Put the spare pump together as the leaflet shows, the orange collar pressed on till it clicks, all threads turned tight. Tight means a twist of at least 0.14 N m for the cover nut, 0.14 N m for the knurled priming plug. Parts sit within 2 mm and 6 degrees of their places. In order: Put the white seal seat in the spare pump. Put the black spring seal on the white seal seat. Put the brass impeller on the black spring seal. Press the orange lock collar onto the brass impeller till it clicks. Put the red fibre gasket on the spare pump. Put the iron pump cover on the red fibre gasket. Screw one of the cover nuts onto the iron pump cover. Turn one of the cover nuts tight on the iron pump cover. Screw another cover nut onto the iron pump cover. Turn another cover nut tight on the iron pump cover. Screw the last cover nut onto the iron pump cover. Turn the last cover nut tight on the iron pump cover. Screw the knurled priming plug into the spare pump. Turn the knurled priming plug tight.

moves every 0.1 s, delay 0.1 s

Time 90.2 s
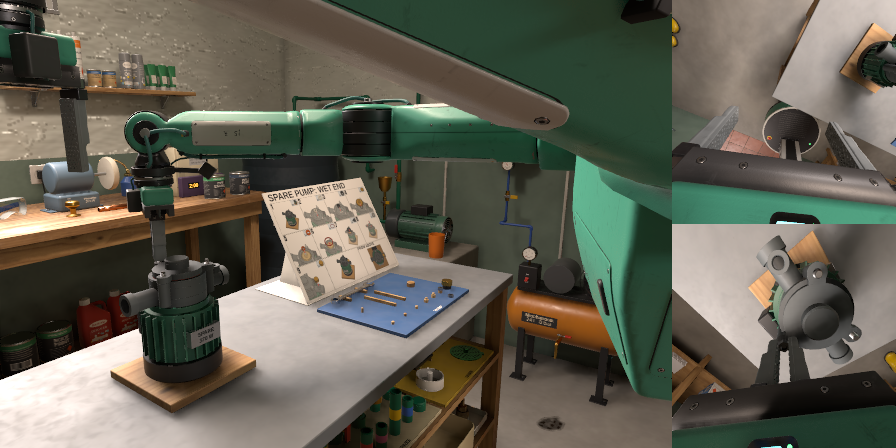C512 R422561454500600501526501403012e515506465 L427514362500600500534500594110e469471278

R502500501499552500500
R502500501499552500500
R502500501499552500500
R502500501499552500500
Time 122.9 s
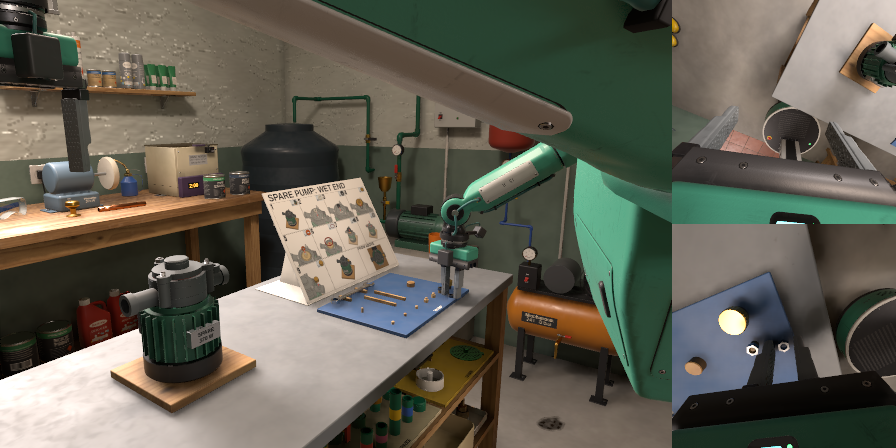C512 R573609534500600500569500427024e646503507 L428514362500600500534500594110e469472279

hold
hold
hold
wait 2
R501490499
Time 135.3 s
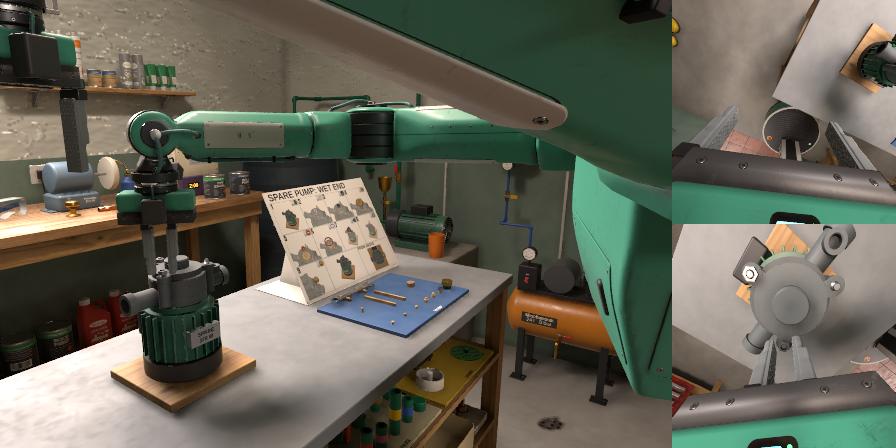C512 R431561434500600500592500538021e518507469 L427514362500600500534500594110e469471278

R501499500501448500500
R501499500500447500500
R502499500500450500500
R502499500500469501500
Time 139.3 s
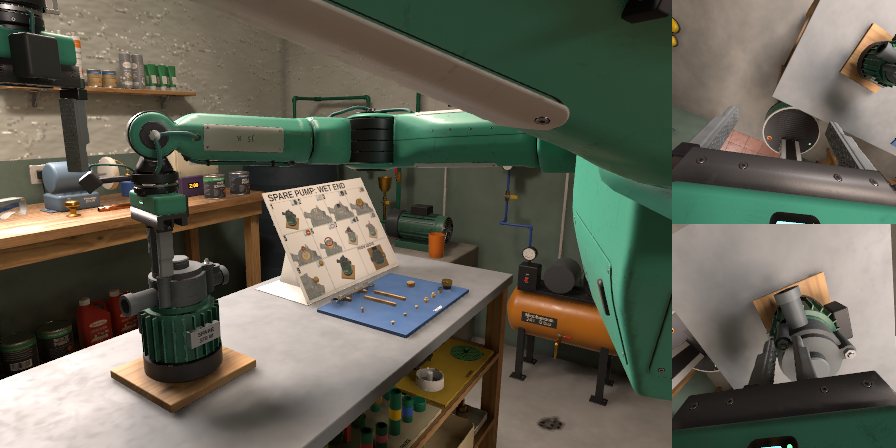C512 R430561434500600501432500573021e517510468 L427514362500600500534500594110e469471278

R502499499500476500500
R502499500500460501500
R502499500500451501500
R502499500501448500500
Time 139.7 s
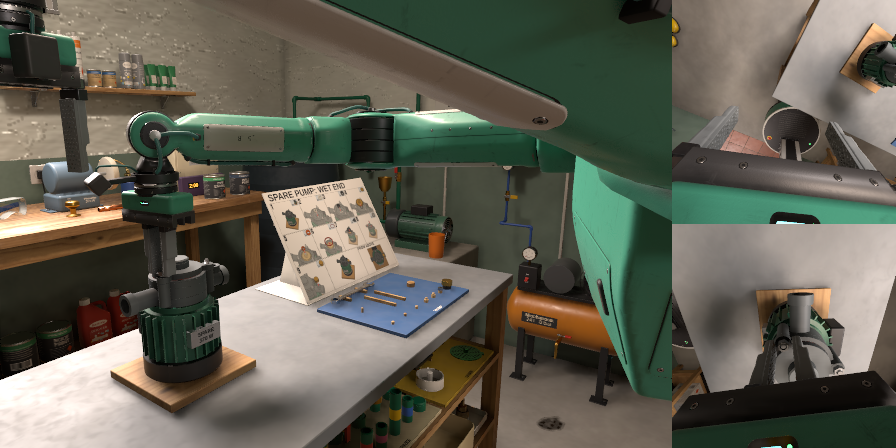C512 R431561434500600500404500530021e518510469 L427514362500600500534500594110e469471278

R501498500501447500500
R501498500500447500500
R501499500500447501500
R502499500500447501500
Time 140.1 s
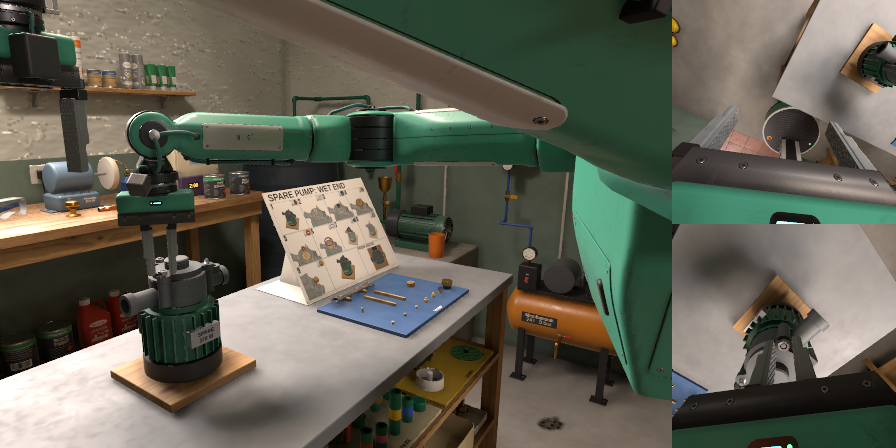C512 R430561434500600500413500452021e517509468 L427514362500600500534500594110e469471278

R502499500501447501500
R501499500501447501500
R501499501500447500500
R502499501500447500500
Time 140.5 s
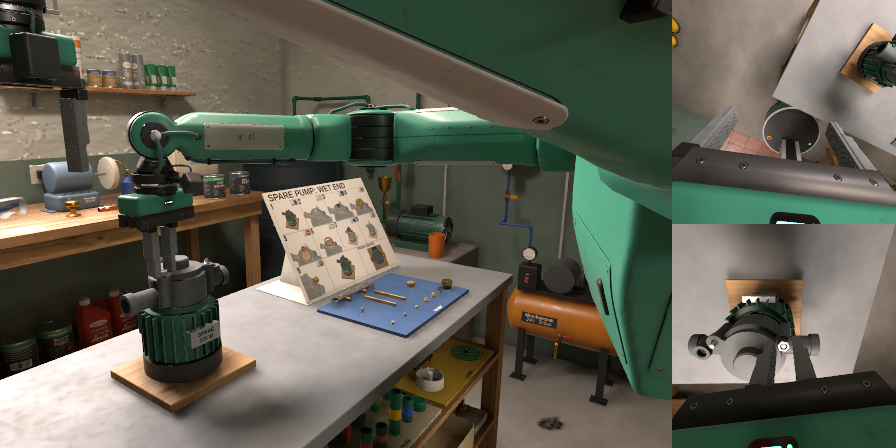C512 R430561434500600500474500403021e517509469 L427514362500600500534500594110e469471278

R502499500501447500500
R502499500501447501500
R501499500500446501500
R501499500500447500500
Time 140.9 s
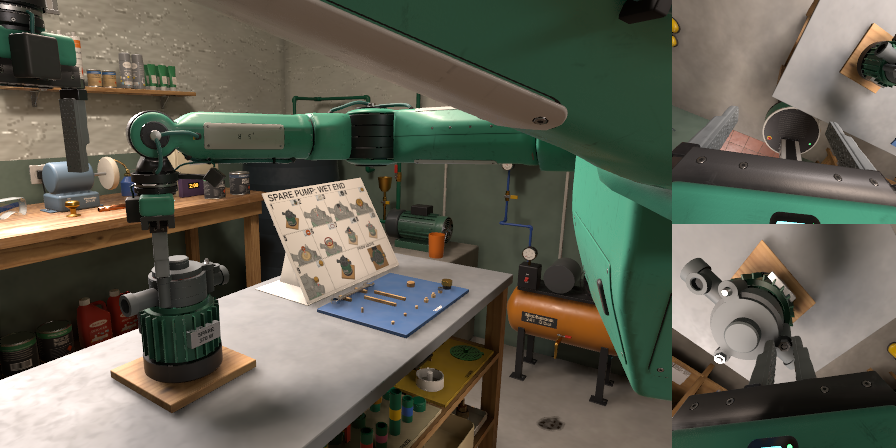C512 R430561434499600501552501415021e518508469 L427514362500600500534500594110e469471278

R502499500500448500500
R502499500500448500500
R501499500501447500500
R501499500501447501500
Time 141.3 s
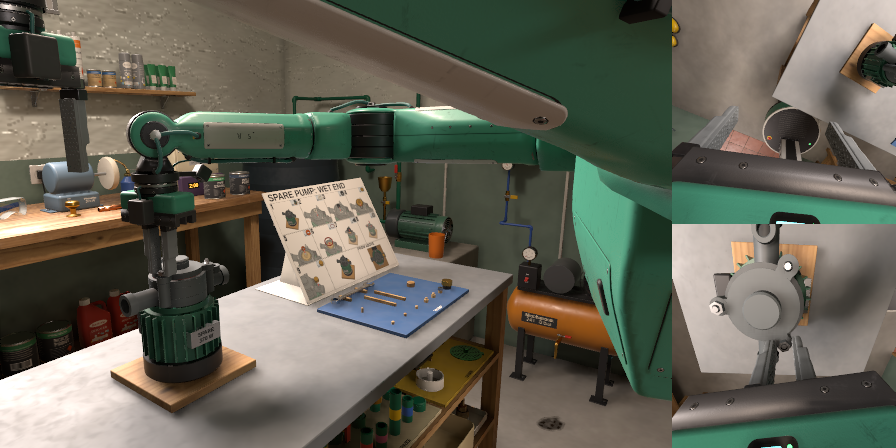C512 R430561434500600501597500477021e517508468 L427514362500600500534500594110e469471278

R502499500500446501500
R502499501500447500500
R501499501501447500500
R501499500501446500500
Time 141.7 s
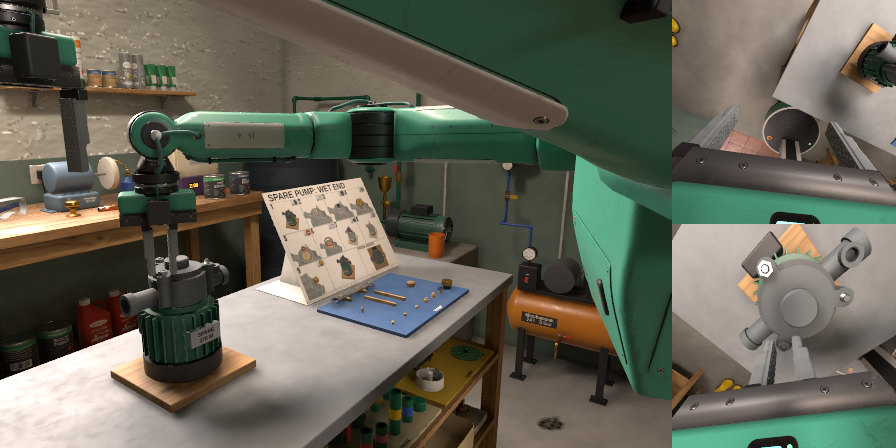C512 R431561434500600501583500555021e517507469 L427514362500600500534500594110e469471278

R501499499500447500500
R502499500500451500500
R502499500500469500500
R502498500500490500479
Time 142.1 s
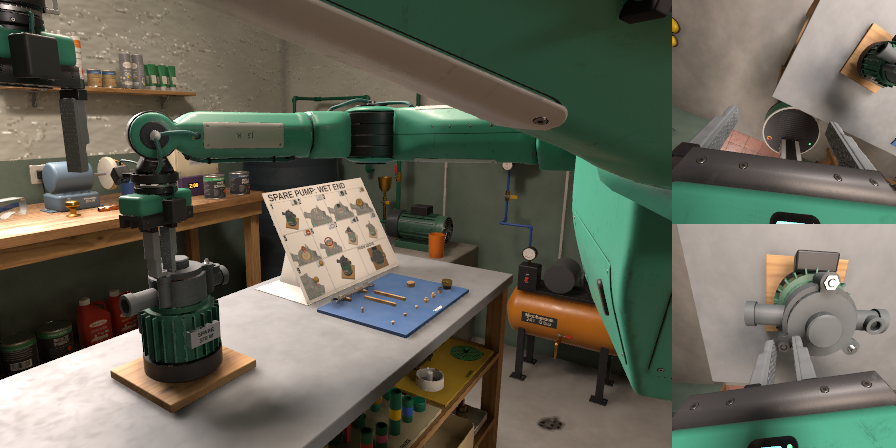C512 R431561434500600500531500595021e517507469 L427514362500600500534500594110e469471278

R501498500500501500500
R501499500500507500500
R501499500500523501500
R501499500500540500500
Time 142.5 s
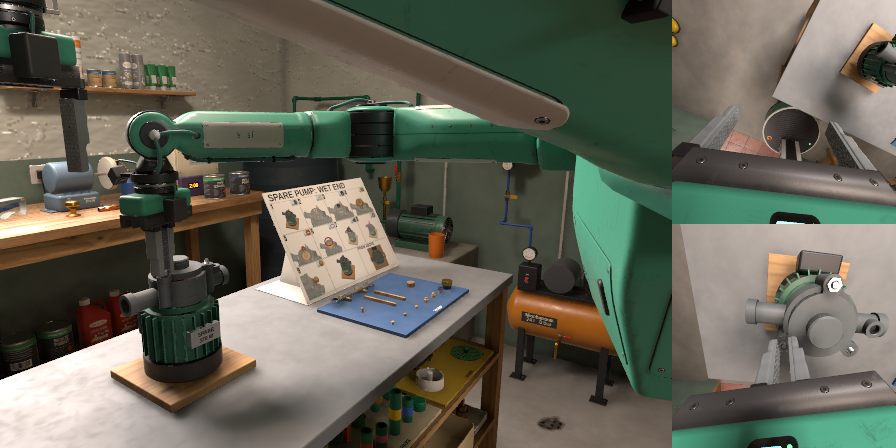C512 R431561434500600501546499589012e517507469 L427514361500600500534500594110e469471278

R501499500499549500500
R501499500499552500500
R501499500499552500500
R501499500500553500500
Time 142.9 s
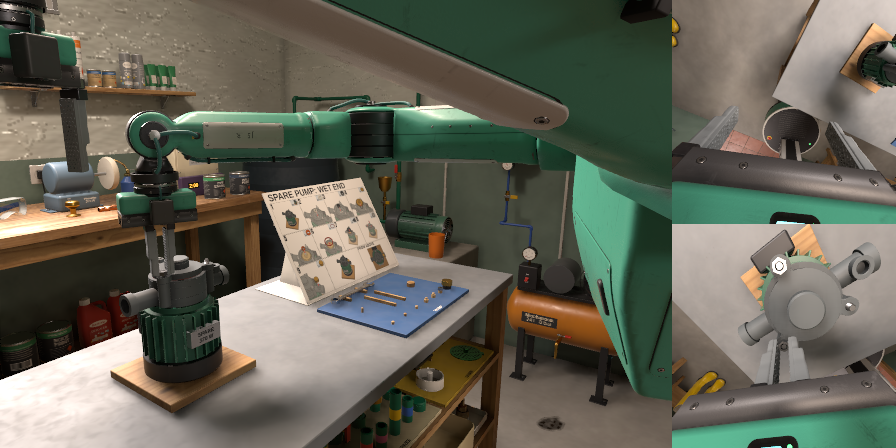C512 R431561434500600500594500533012e517507468 L427514362500600500534500594110e469471278

R501499500500554500500
R501499500500554501500
R501499500500552501500
R501499500499552500500
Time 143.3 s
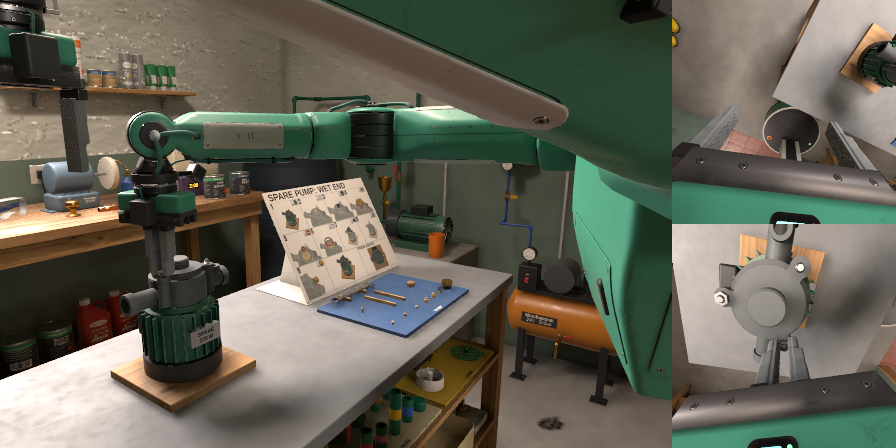C512 R431561434500600501589500454012e517508468 L427514362500600500534500594110e469471278

R501499500499553500500
R501499500500554500500
R501499500500553500500
R501499500500552500500
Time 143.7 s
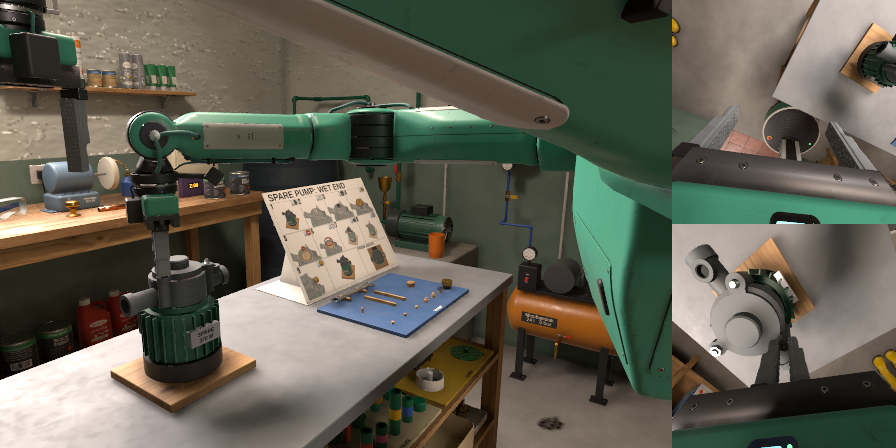C512 R431561434500600501528500404012e517508468 L427514362500600500534500594110e469471278

R501499500500553500500
R501499500500553500500
R501499500499553500500
R501499500499552500500
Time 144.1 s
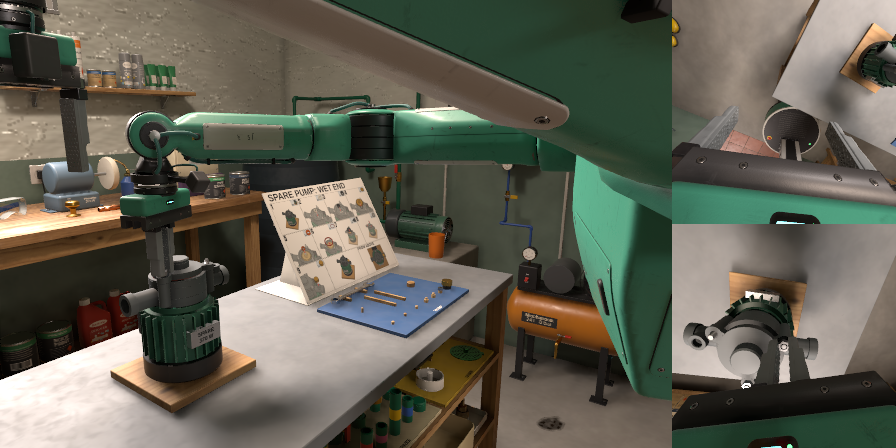C512 R431561434500600501451501413012e517509468 L427514362500600500534500594110e469471278

R501499500500553500500
R501499500500554500500
R501499500499553500500
R501499500499553500500
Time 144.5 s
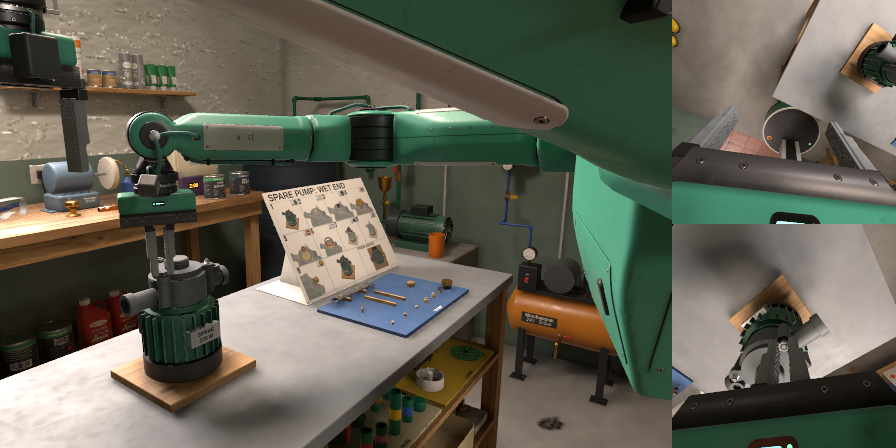C512 R431561434500600500401500486012e517509468 L427514362500600500534500594110e469471278

R501499500500553500500
R501499500500552500500
R501499500500552500500
R501499500499549500500
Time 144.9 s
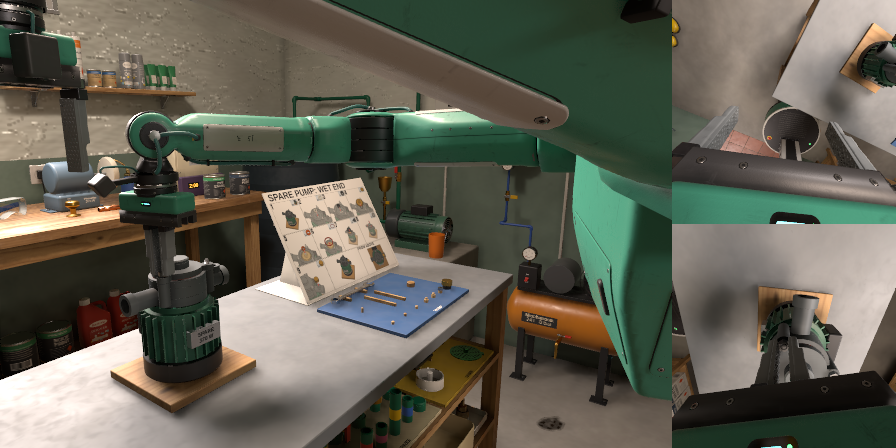C512 R431562434500600501415500552012e517510468 L427514362500600500534500594110e469471278

R501499500500531500500
R501499500500511501500
hold
hold
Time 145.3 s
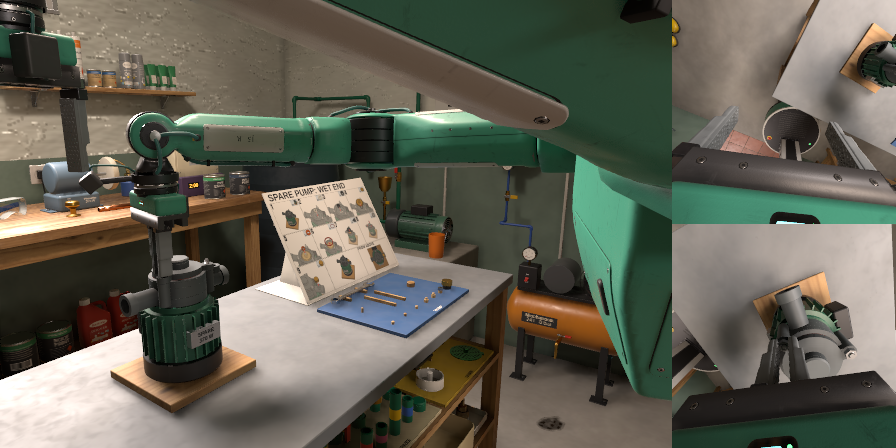C512 R431562434500600501433499574012e517510468 L427514362500600500534500594110e469471278

R501499500500498500510
R501499500500493500509
R501499500500477500500
R502499500500460501500
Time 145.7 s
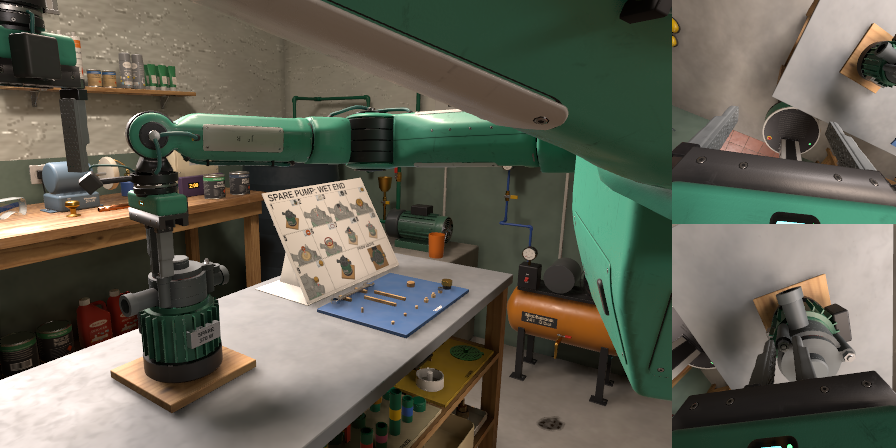C512 R430562434500600501422500562021e517510468 L427514362500600500534500594110e469471278

R502499500500450501500
R502499501501448500500
R501499500501447500500
R501499500500447501500
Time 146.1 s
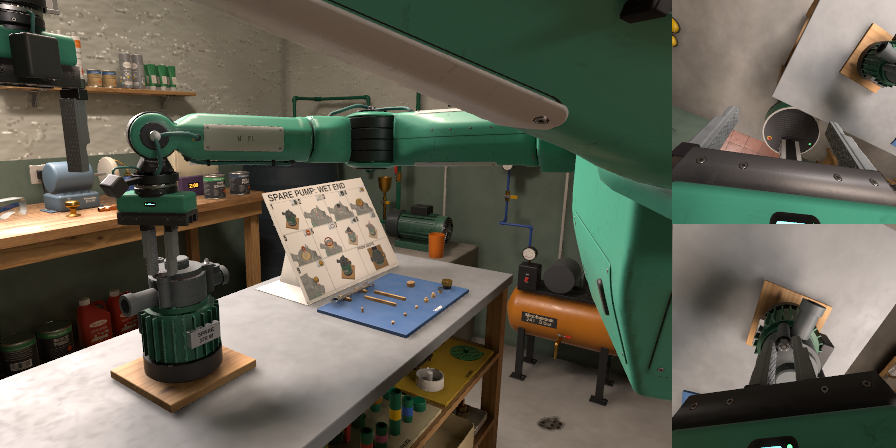C512 R430562434500600501401500489021e517509468 L427514362500600500534500594110e469471278

R501499500500448501500
R502498501501447500500
R502498500501447500500
R502499500500446501500
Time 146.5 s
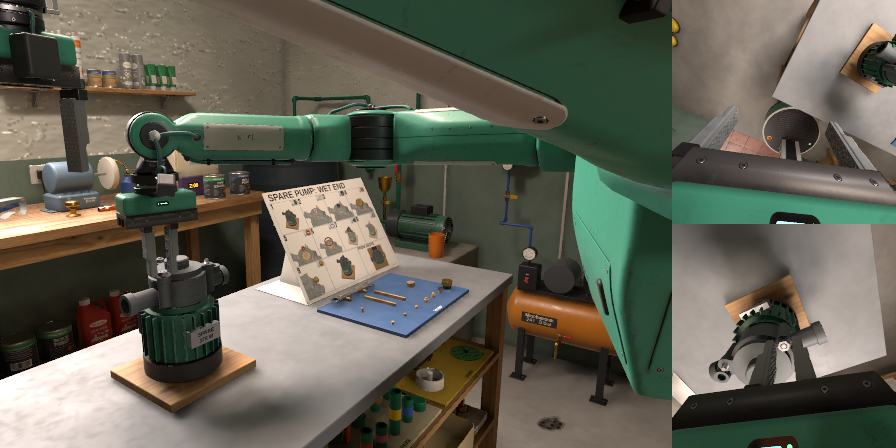C512 R431561434500600501447501415021e517509468 L427514362500600500534500594110e469471278

R501499500500447501500
R501499501500447500500
R502499500500448500500
R502499500501448500500
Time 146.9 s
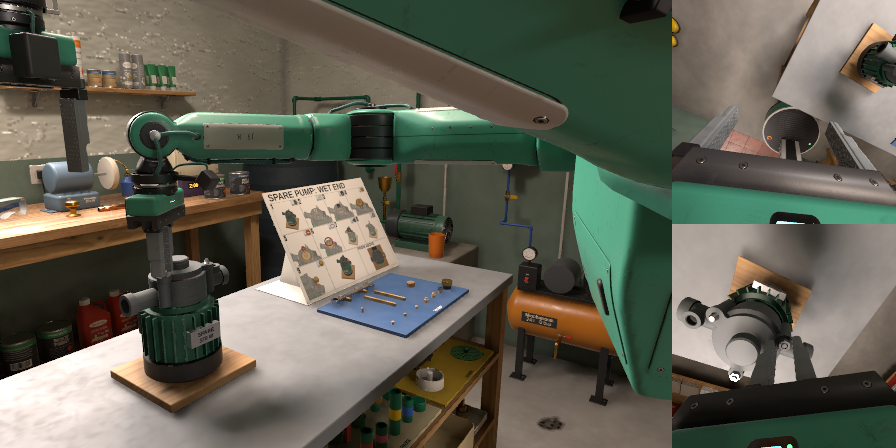C512 R430562434500600500514500401021e517508469 L427514362500600500534500594110e469471278

R502499500501447501500
R501499500500447501500
R501499500500447500500
R501499500500447500500
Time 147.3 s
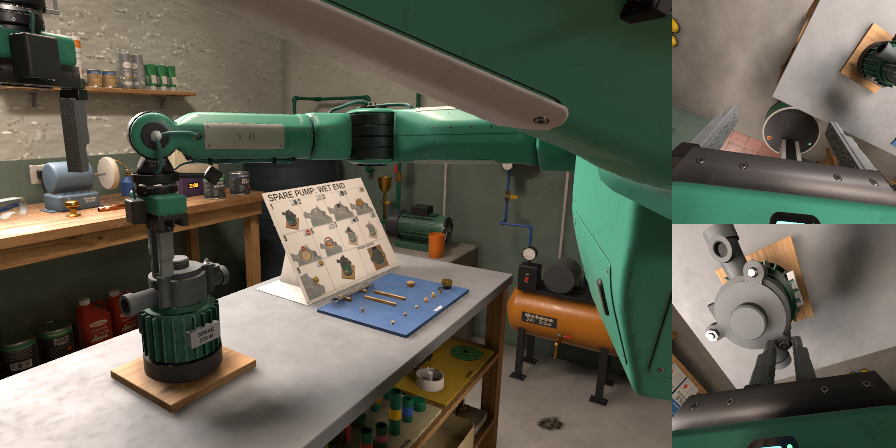C512 R430561434500600501581500442021e517508469 L427514362500600500534500594110e469471278

R502499500500447500500
R502499500501446500500
R502499500501447501500
R501499500500447501500
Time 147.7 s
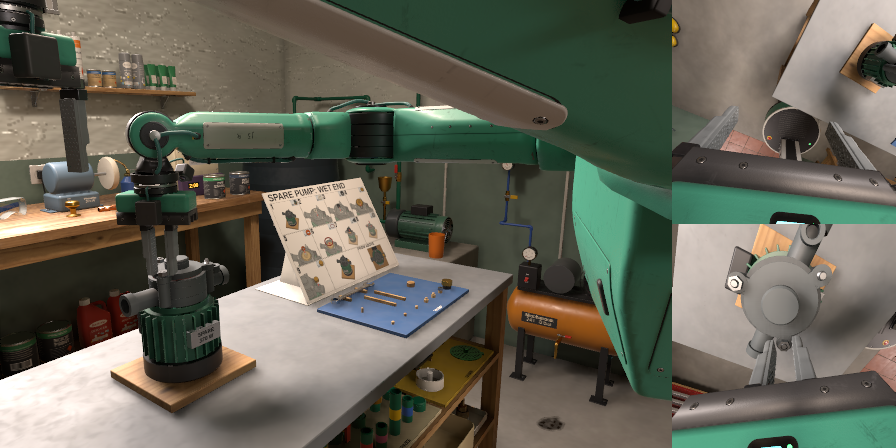C512 R431561434500600501598500519021e517507469 L427514362500600500534500594110e469471278

R501499501500448500500
R501499500501447500500
R502499500501446500500
R502499500500450500500
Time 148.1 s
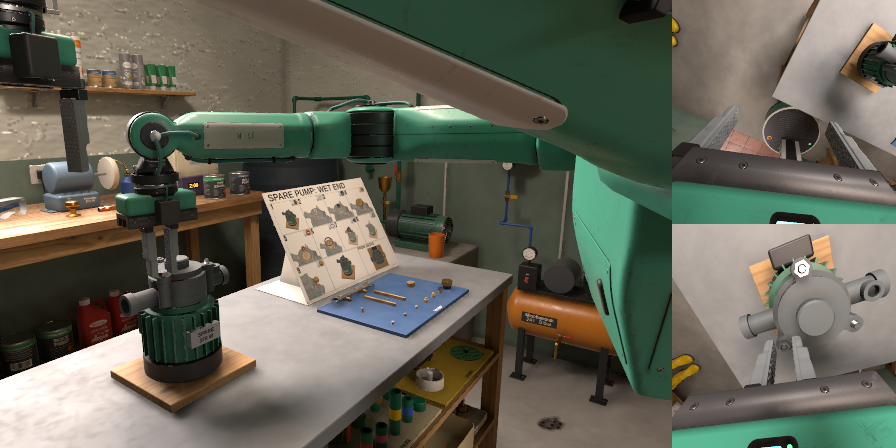C512 R431562434500600501555499584021e517507469 L427514362500600500534500594110e469471278

R501499500500469500500
R501499500500490500479
R502499500500501500500
R502499500500507500500
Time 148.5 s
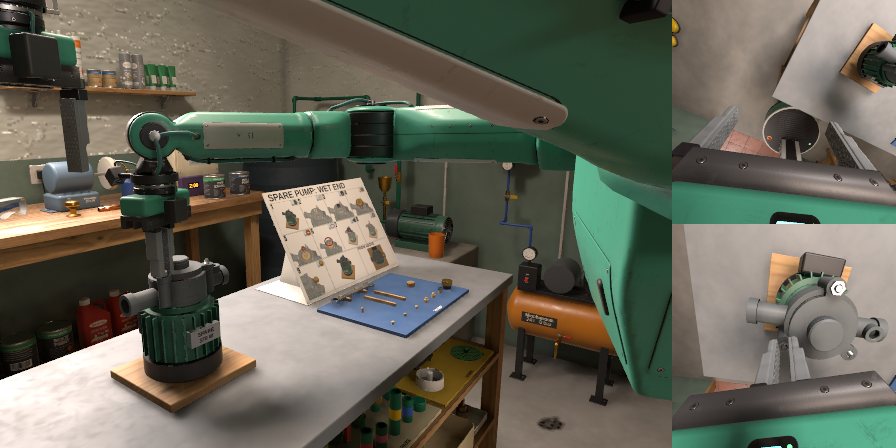C512 R430562434500600501531499595012e517507469 L427514362500600500534500594110e469471278

R502499500500523500500
R502499500500540500500
R502499500499549500500
R502499500499552500500
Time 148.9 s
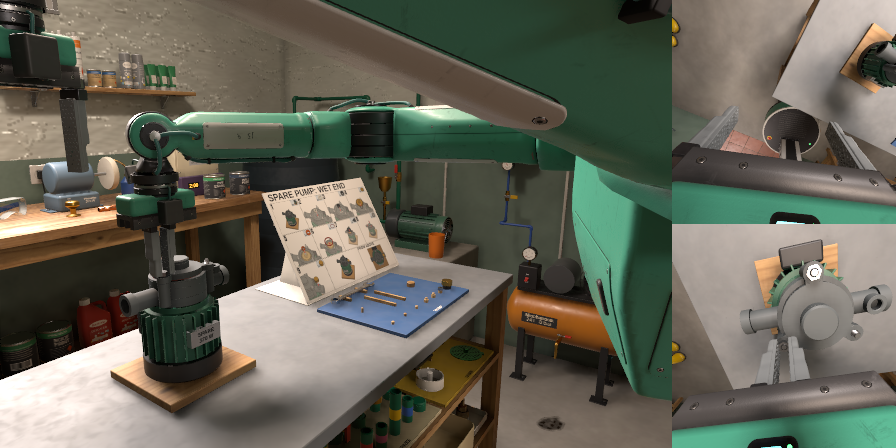C512 R430562434500600501574500567012e517507469 L427514362500600500534500594110e469471278

R502499500499553500500
R501499500499553500500
R501499500499553500500
R501499500499554500500
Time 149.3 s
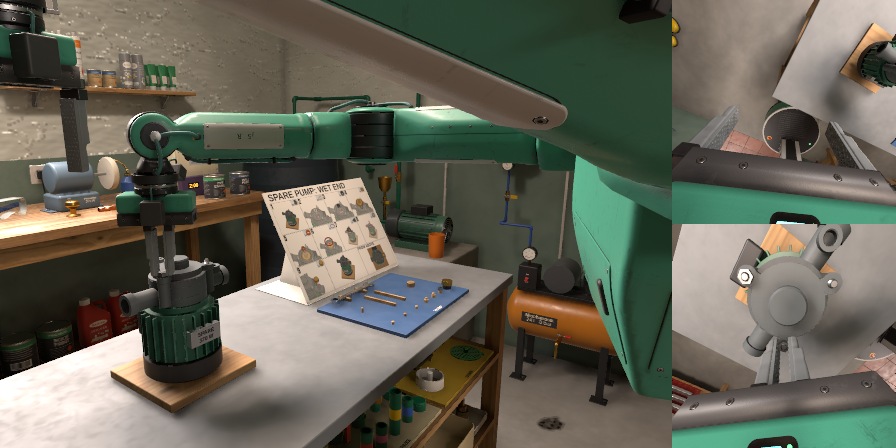C512 R431562434500600501599500483012e517508469 L428514362500600500534500594110e469471278

R501499500500554500500
R501499500500553500500
R501499500499552500500
R501499500499553500500
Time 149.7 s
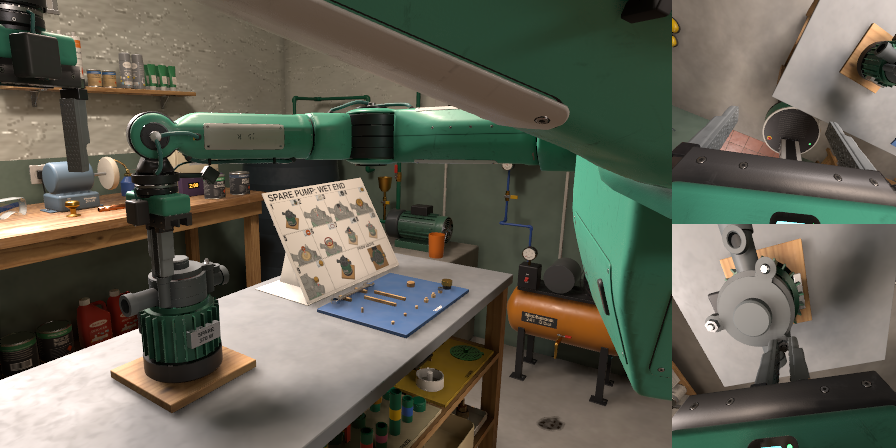C512 R431562434500600501564500423012e517508469 L427514362500600500534500594110e469471278

R501499500499553500500
R501499500500553500500
R501499500500553500500
R501499500500554500500
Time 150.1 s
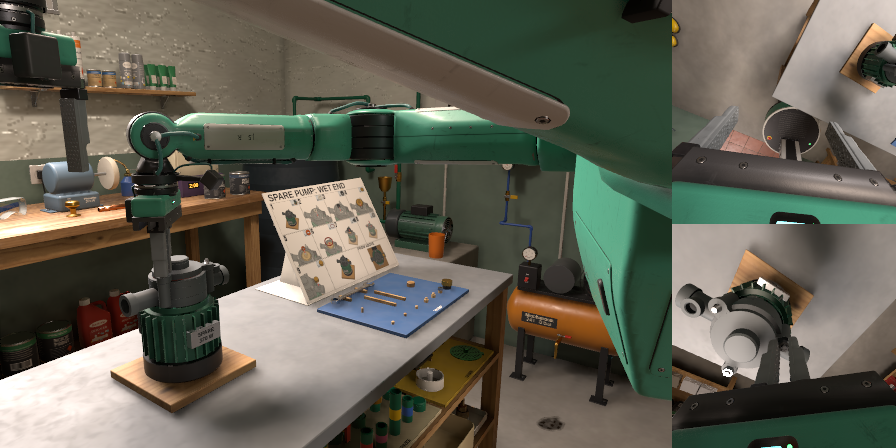C512 R431562434500600501489501401012e517508469 L427514362500600500534500594110e469471278

R501499500499553500500
R501499501499552500500
R501499501499552500500
R501499501500553500500
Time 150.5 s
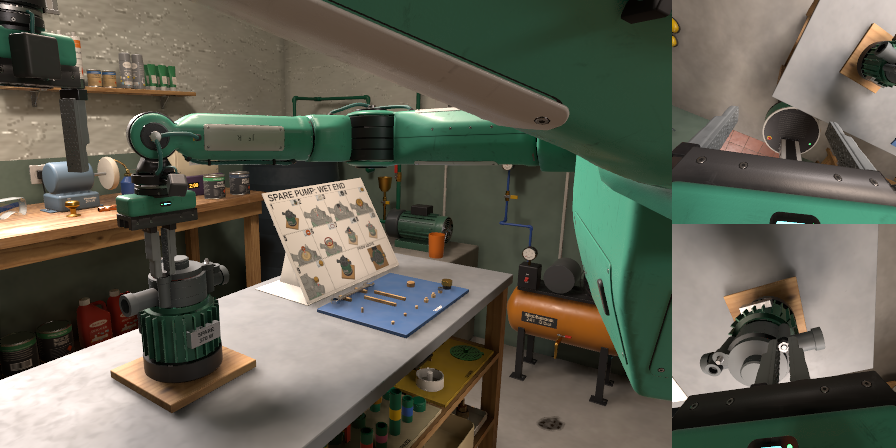C512 R431562434500600500421500438012e517509469 L427514361500600500534500594110e469471278

R501499501500554500500
R501499501499553500500
R501499501499553500500
R501499501500552500500
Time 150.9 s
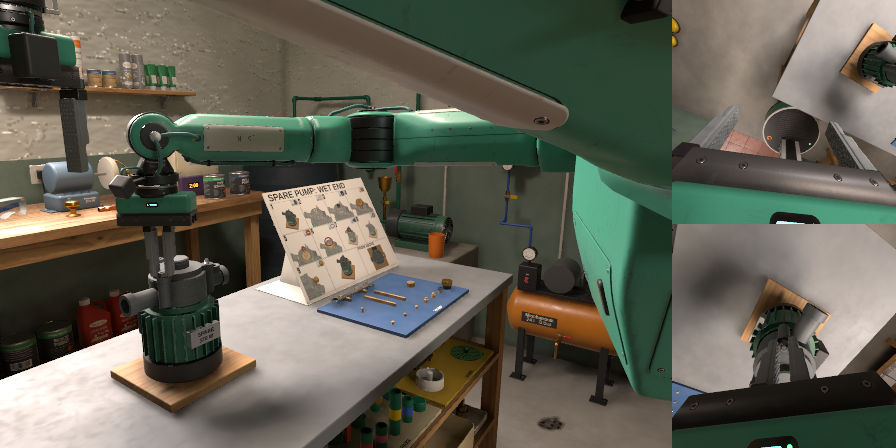C512 R431562434500600500401500515012e517510469 L427514361500600500534500594110e469471278

R501499501500553500500
R501499501500550500500
R501499501499531500500
hold
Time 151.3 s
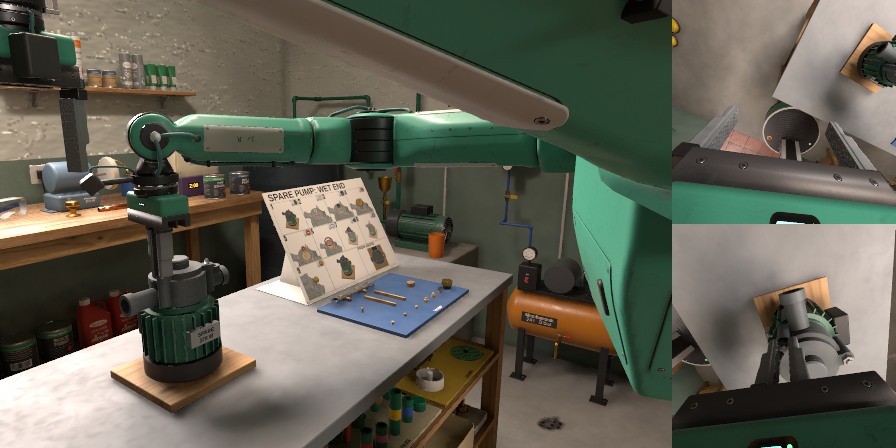C512 R430562434500600501431499573012e517510468 L427514361500600500534500594110e469471278

hold
R502499501500500500500
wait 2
R502499501500498500510
R502499501500493500509
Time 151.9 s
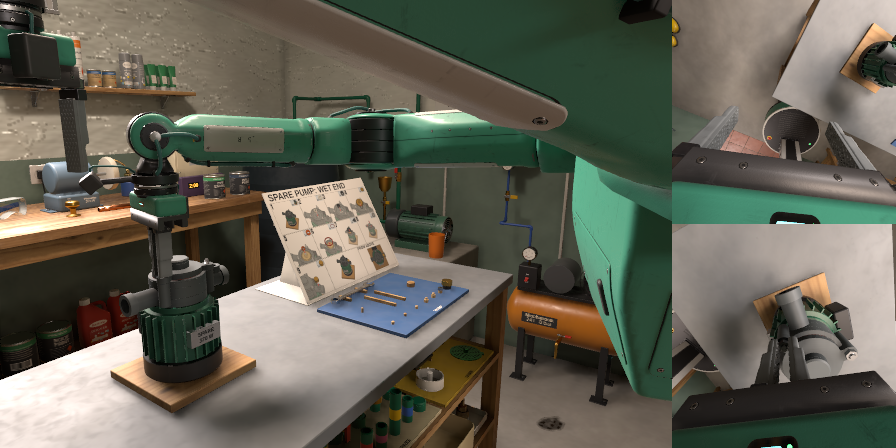C512 R430562434500600500432500573014e517510469 L427514361500600500534500594110e469471278

R501499500500476500500
R501499500501459500500
R501499499501451501500
R502498499500449501500
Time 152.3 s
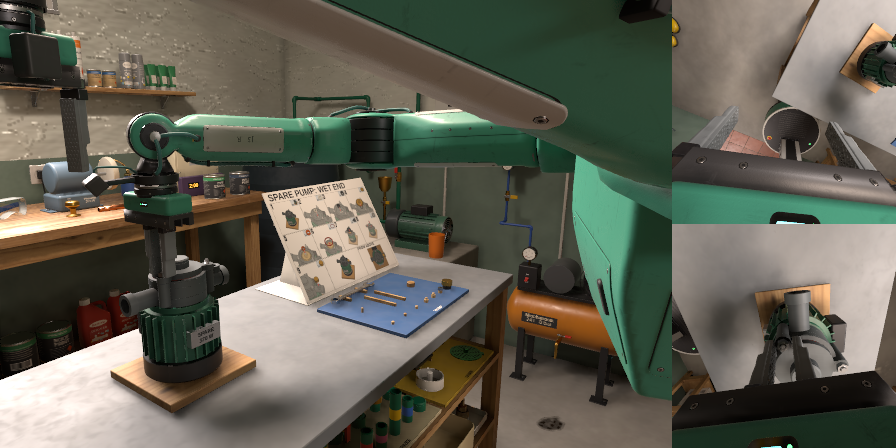C512 R430562434500600501407500538021e517510468 L427514362500600500534500594110e469471278

R502498500500447500500
R502499501501447500500
R501499500501447501500
R501499500500447501500
